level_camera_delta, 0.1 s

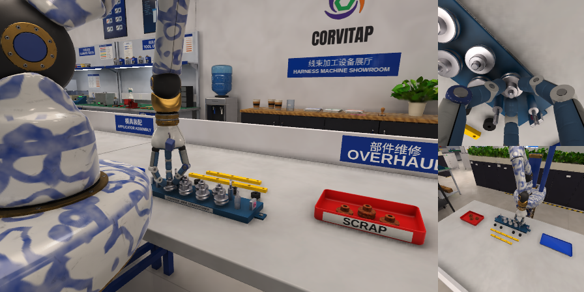R -132 243 664, 0 100 0, -96 0 28, 20, tips 0 -16 146, 17 9 147, -15 9 147. Base. Camera 1111, 0 22 98, 100 0 0

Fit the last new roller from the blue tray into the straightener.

R500500500500499500485t500506496i489495494m510494494 B500500500
